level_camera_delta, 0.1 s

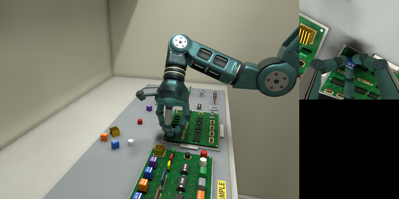R 62 343 588, -1 100 0, 29 0 96, 14, tips 0 -13 152, 14 8 153, -14 8 153. Base. Camera 388, 0 38 92, 100 0 0

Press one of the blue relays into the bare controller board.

R500501500500500500503t500498499i501501499m499501499 B500500500
